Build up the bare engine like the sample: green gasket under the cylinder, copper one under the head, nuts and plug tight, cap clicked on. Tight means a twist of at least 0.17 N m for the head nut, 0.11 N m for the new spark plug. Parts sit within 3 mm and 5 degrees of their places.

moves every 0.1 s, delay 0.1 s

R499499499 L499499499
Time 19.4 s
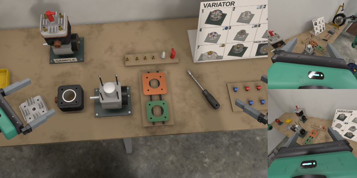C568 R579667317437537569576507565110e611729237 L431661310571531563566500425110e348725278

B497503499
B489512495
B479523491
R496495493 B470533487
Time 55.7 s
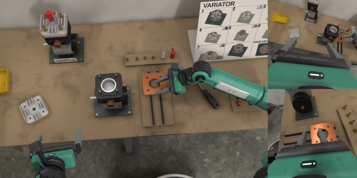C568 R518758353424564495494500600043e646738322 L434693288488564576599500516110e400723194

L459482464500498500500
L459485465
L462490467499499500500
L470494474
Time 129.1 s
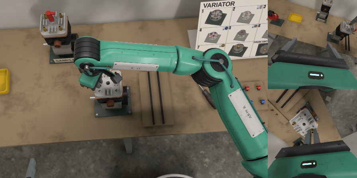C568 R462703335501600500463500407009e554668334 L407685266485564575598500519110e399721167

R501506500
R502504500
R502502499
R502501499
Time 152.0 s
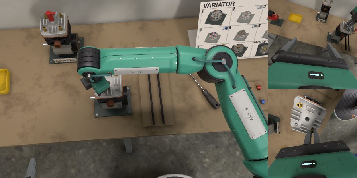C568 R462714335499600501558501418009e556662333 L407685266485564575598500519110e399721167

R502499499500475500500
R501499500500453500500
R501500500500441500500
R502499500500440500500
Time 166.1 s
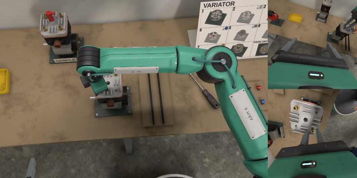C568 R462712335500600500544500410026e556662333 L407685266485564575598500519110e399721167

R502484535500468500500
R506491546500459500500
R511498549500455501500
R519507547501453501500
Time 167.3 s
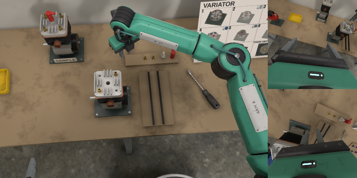C568 R487726380500600499578501563026e572674342 L407685266485564575598500519110e399721167

R533534526501454500500
R532536525500456500500
R530536522500460501500
R527538519500470500500
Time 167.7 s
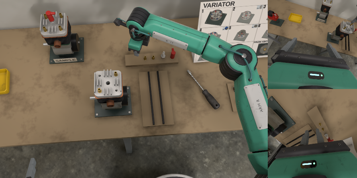C568 R500741390500600499525500597026e581682345 L407685266485564575598500519110e399721167

R522536515500481500500
R515530511500491500500
R509522507
R504514503
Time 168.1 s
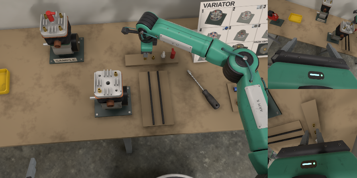C568 R508755396500600499500501600026e587690346 L407685266485564575598500519110e399721167

R502510500
R501506499
R501504499
R501502499
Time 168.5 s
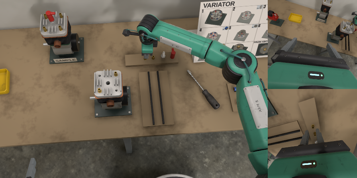C568 R509759397500600499501501600026e587693346 L407685266485564575598500519110e399721167

R501501499
hold
R501500499
hold
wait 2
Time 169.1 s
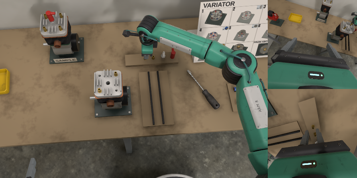C568 R508760396500600499501501600026e587693346 L407685266485564575598500519110e399721167

R500505501
R499510502501500501500
R499513501
R500511500
R500509500
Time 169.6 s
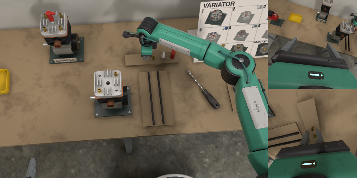C568 R508764397500600500501500600026e586695346 L407685266485564575598500519110e399721167

R500508500
hold
R501502499
hold
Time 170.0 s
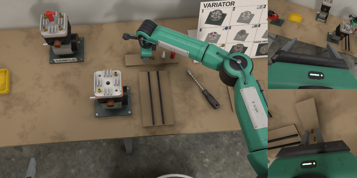C568 R508767397500600500501500600026e585697346 L407685266485564575598500519110e399721167

R501499499500500500474
hold
hold
hold
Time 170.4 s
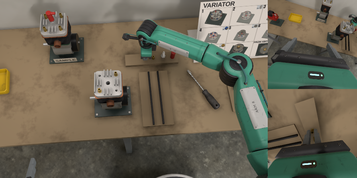C568 R508767397500600500501500600009e585697346 L407685266485564575598500519110e399721167

hold
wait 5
R501489499500499500500
R500478499500495500500
R498463497500480500500
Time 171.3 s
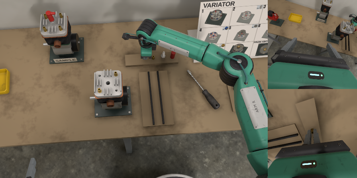C568 R507765397500600500499500600009e585696346 L407685266485564575598500519110e399721167

R496454494500465500500
R492447490500455500500
R489448486500452500500
R484450482500452500500
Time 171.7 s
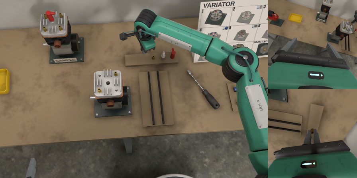C568 R505746395500600500451500587009e585688346 L407685266485564575598500519110e399721167

R480453478500451500500
R477457474500451500500
R474458472500451500500e478479493
R473462470500452500500
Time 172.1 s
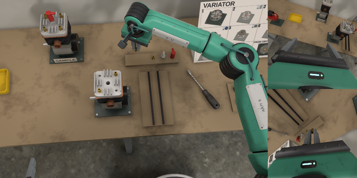C568 R496727385500600500406500534009e581680345 L407685266485564575598500519110e399721167

R470465468500451500500
R469469466500451500500
R468471465499451500500
R467473464499452500500
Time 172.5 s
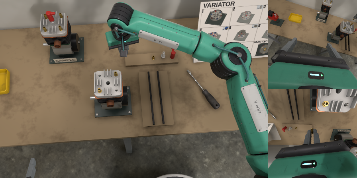C568 R482713372500600500406500465009e571672342 L407685266485564575598500519110e399721167

R467476464500456501500
R467481464500465501500
R469487466500476500500
R474492472500487500500
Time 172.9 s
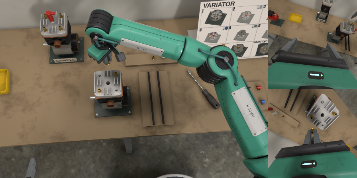C568 R468705358500600499440500420009e559668336 L407685266485564575598500519110e399721167

R482496480
R493502490500499501500
R499506497
R502507500
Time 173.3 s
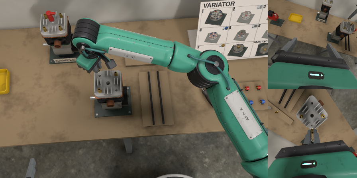C568 R461704351500600500446500416009e551667332 L407685266485564575598500519110e399721167

R502505500
R502503499
hold
R502500500
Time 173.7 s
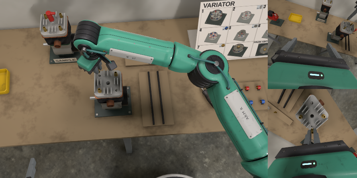C568 R461706351500600499446499416009e551668333 L407685266485564575598500519110e399721167

hold
hold
hold
R501500499
R501501499
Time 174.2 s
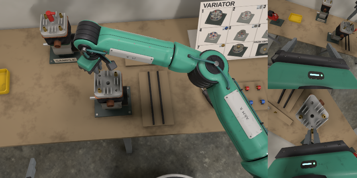C568 R461706351500600499446499416009e551668333 L407685266485564575598500519110e399721167

R502503500
R502504500
R502504500501500500500
R501504499
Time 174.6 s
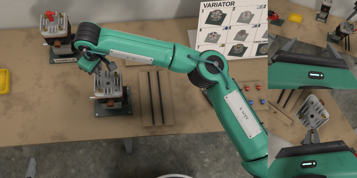C568 R461708351500600499446500416009e552669333 L407685266485564575598500519110e399721167

R501504499
R502504500
R502504500
R502504500
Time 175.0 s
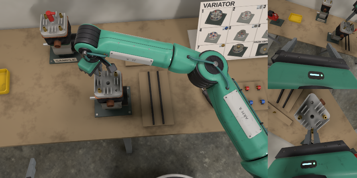C568 R461710351500600500446500416009e552670333 L407685266485564575598500519110e399721167

R501504499
R501504499
R502504499
R502504500
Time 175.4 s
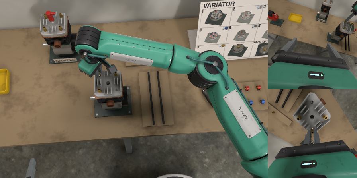C568 R461712351500600500446500416009e552671333 L407685266485564575598500519110e399721167

R502504500
R502504500
R501506500
R501499500
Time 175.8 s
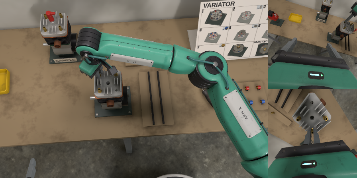C568 R461714351500600500446500416009e552672334 L407685265485564575598500519110e399721167

hold
hold
hold
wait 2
R501499501500525500500
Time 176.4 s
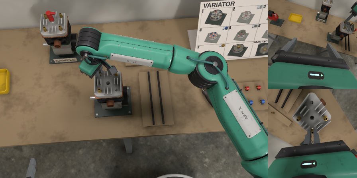C568 R461714351500600500446500416009e552672334 L407685266485564575598500519110e399721167

R501499501500549500500
R501499501500560500500
R501499501500561500500
R501499501500562500500
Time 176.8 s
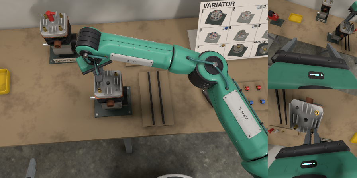C568 R461714351500600500406500465009e552672334 L407685266485564575598500519110e399721167

R502499501500563500500
R502499501500563500500
R502499501500562499500
R502499501500562499500
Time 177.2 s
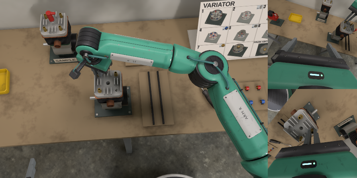C568 R461714351500600499414500551009e552671334 L407685266485564575598500519110e399721167

R502499501500562499500
R502499501501562500500
R502499501501562500500
R502499500500563499500
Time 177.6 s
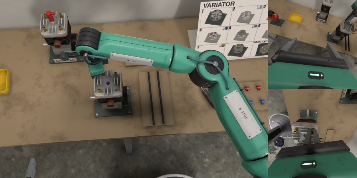C568 R461714351500600500484500599009e552670333 L407685266485564575598500519110e399721167

R502499500500561499500e497493496
R502499500500561500500
R502499500500561500500
R502499500500562499500
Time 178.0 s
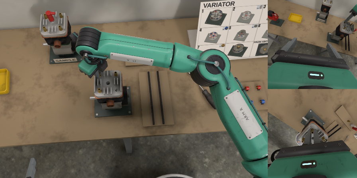C568 R461714351500600500567500574009e553667333 L407685266485564575598500519110e399721167

R502499500500561499500
R502499500500562500500
R502499500501561500500
R502499499500561499500
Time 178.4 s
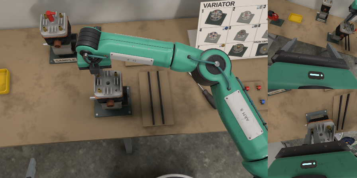C568 R461714351500600500600500496009e553665333 L407685266485564575598500519110e399721167

R502499499500561499500
R501499499500561500500
R501499499500557500500
R501499500500537500500
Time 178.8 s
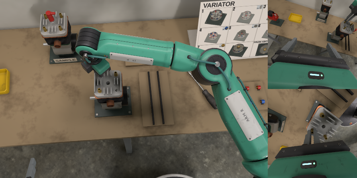C568 R461714351500600500561500421009e553663332 L407685266485564575598500519110e399721167

R501499500500515500500
hold
hold
R501499500500500500515
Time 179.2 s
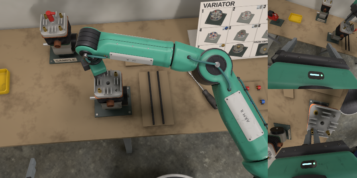C568 R461714351501600500541500409009e553663331 L407685266485564575598500519110e399721167

R501499500500496500508
R501499499500475500500
R502500499500453501500
R502500499500441501500
